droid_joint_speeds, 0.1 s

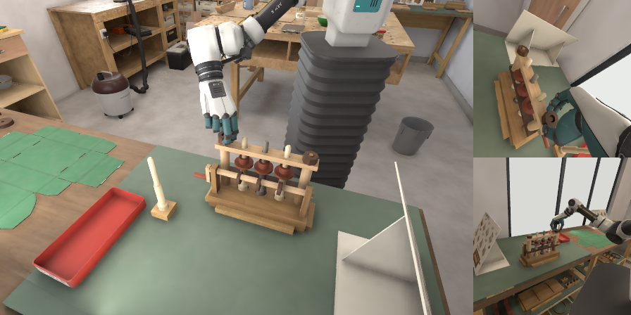R joints 22 48 91 60 -78 -20, 505 -462 234, 0 -1 -100, 93 36 -1, 26, tips 16 26 124, 24 66 124, 6 68 125, -10 42 56, -22 42 51. Torso joints 447. Base. Camera 1037 -431 607, -76 0 -65, -1 100 1

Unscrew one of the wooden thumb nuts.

[0.95, -0.36, -1.20, 0.24, -1.14, -2.12, 0.89, 0.001, 0.019, -0.010, 0.000, -0.009, -0.001, 0.000, 0.000, 0.000, 0.000, 0.000, 0.000, 0.000, 0.000, 0.000, 0.000, 0.000, 0.000, 0.00]
